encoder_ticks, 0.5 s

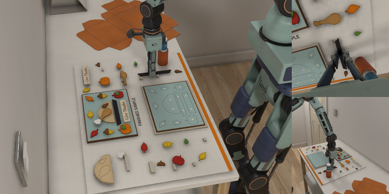R joints 11 51 -17 109 33 25 -53, 441 -199 31, 0 0 -100, -1 -100 0, 15. Torso joints 440. Base. Camera 711 1060 1018, -14 -74 -66, -98 20 -1
2178,2627,1849,3288,2428,2334,1443,15,440,0,0,2048

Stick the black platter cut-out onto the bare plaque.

2150,2546,1859,3351,2361,2341,1378,8,440,0,0,2048
